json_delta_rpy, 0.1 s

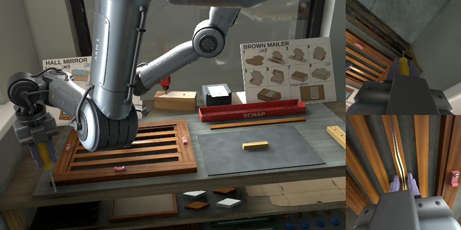R 454 -56 32, -1 0 -100, 65 -76 0, 23. L 402 290 188, 0 0 -100, 36 93 0, 27. Base. Camera -311 632 671, 54 -70 -47, -81 -59 -6

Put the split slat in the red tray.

{"right": {"position": {"x": 0.0, "y": 0.0, "z": 6.3}, "grip": 0.00}, "left": {"grip": 0.00}}
